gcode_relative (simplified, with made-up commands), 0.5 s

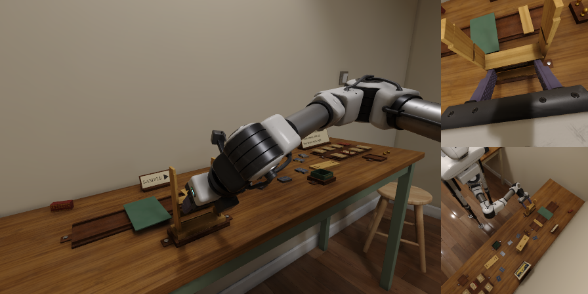R 711 232 908, 74 -1 -67, -1 -100 0, 70. Base. Camera 324 429 1142, 82 -52 -25, -55 -84 -4

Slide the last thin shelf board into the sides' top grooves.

G91 G1 X-0.2 Y0.0 Z1.1
